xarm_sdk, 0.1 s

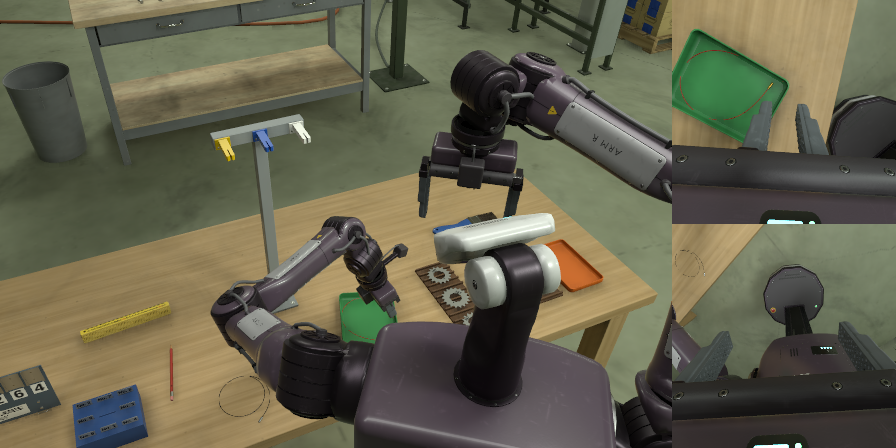R 303 58 693, 0 0 -100, 0 -100 0, 110. L 568 203 175, 23 -25 -94, -74 -68 0, 24. Camera -419 57 1252, 74 20 -64, 25 -97 -1
right.set_servo_cartesian([303.2, 58.4, 693.1, 180.0, 0.2, 0.0])
right.set_gripper_position(850)
left.set_servo_cartesian([567.8, 203.4, 174.7, -180.0, -20.0, -47.5])
left.set_gripper_position(188)

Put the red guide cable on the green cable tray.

right.set_servo_cartesian([302.6, 58.7, 693.2, 180.0, 0.1, 0.0])
left.set_servo_cartesian([567.6, 204.0, 174.5, -180.1, -20.0, -47.4])
